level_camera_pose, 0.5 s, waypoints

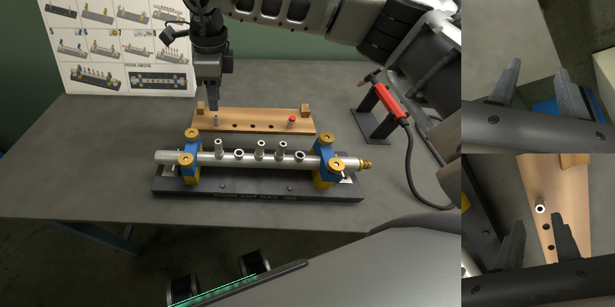R -39 288 372, 1 100 -1, 5 1 100, 31. L -412 169 134, -8 99 6, -62 -1 -79, 41. Base. Head -17 54. Camera 385, 0 80 59, 100 0 0
R490572343501600499505501600031 L397542283492599506438499421041 B500500500 E500500

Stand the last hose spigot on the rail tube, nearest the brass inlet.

R491588344500600500504500600031
